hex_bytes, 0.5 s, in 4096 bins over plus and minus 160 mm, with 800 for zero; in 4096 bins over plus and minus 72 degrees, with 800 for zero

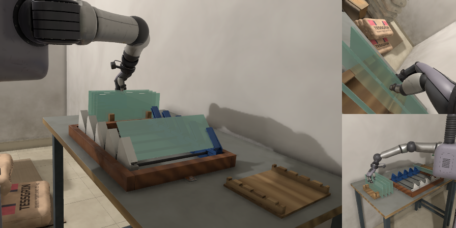R -207 215 1268, 9 99 -12, -56 15 82, 3, tips 12 29 106, 20 44 106, 5 45 106, -8 34 56. Base. Camera 1113, 2 22 98, 100 -7 0

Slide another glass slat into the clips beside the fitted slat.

8027CE62B7248067FFFFF87EA735F97A06C671A7E66FE7128007FF7D1800800800
